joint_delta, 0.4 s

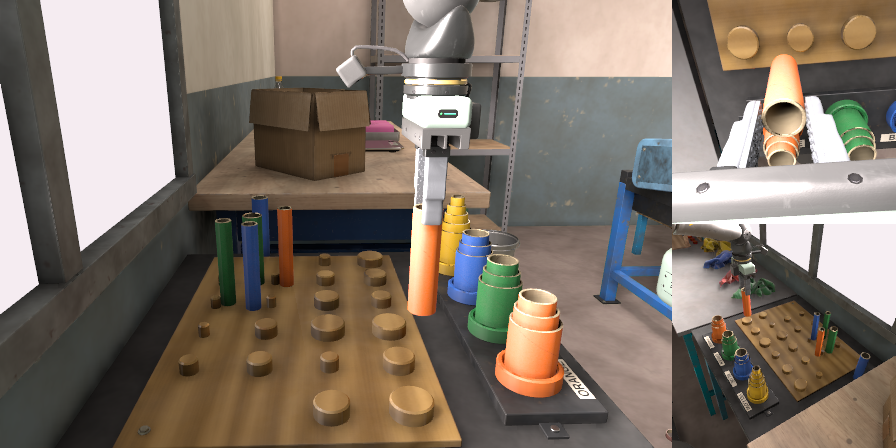R joints -18 32 -1 78 1 69 17, 600 175 217, 0 0 -100, 0 -100 0, 32. Torso joints 469. Base. Camera 723 696 363, -4 -95 -30, -100 4 0

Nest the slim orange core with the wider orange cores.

R466370508642495491541498 B500500500
